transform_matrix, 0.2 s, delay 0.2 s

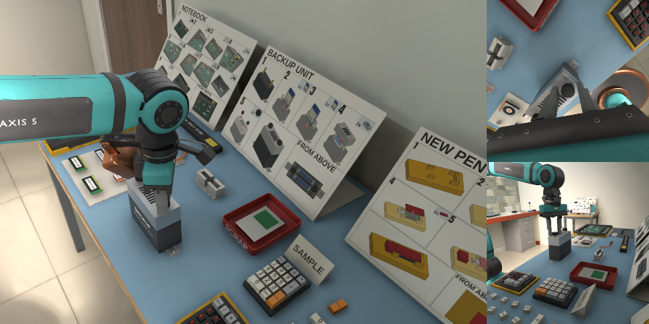R 563 -201 131, 0 0 -100, -83 -56 0, 34. Camera 186 -557 651, 70 35 -63, 50 -86 8
matrix: 0.562 -0.827 0.001 0.563 -0.827 -0.562 0.002 -0.201 -0.001 -0.003 -1.000 0.131; gripper: 0.034

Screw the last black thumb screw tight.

matrix: 0.692 -0.722 0.000 0.563 -0.722 -0.692 0.003 -0.202 -0.002 -0.002 -1.000 0.131; gripper: 0.000
